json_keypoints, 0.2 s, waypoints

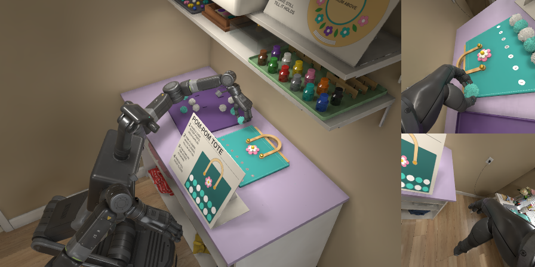R 320 -345 1043, 0 0 -100, 100 0 0, 96, tips 15 -12 123, 21 106 124, 4 106 125, -13 107 122, -28 104 102. L 612 417 891, 0 0 -100, -78 62 0, 28, tips 15 -26 124, 24 -69 125, 6 -69 125, -10 -43 56, -22 -42 51. Base. Camera 514 -955 2060, -6 73 -68, 100 6 -3
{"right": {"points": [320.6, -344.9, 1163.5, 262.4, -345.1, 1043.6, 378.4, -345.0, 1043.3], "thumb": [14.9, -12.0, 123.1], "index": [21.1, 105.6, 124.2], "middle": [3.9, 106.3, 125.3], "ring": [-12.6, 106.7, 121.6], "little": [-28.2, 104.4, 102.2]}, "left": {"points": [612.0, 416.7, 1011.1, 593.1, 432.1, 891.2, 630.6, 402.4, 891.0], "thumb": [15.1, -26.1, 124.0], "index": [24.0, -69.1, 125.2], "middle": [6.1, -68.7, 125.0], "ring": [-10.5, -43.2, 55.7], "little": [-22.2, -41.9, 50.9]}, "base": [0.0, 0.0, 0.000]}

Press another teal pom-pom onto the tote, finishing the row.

{"right": {"points": [320.4, -345.1, 1163.5, 262.2, -345.3, 1043.6, 378.2, -345.2, 1043.4]}, "left": {"points": [611.9, 355.0, 1011.0, 600.8, 367.7, 891.1, 622.7, 343.0, 891.0], "thumb": [19.1, -57.1, 113.0], "index": [21.5, -51.8, 120.1], "middle": [5.5, -53.7, 119.0], "ring": [-10.7, -43.5, 55.5], "little": [-21.6, -41.2, 50.7]}, "base": [0.1, 0.0, 0.000]}
